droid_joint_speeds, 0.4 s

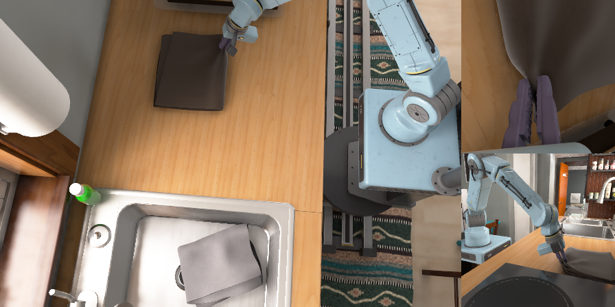R joints 41 45 29 93 -12 33 53, 651 -177 958, 39 18 -90, 90 12 41, 6. Torso joints 539. Base. Camera 569 486 2057, 3 -27 -96, -100 -9 0

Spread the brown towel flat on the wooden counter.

[0.36, -0.07, 0.17, 0.25, -0.04, -0.07, -0.13, 1.00, 0.000, 0.000, 0.000, 0.000]
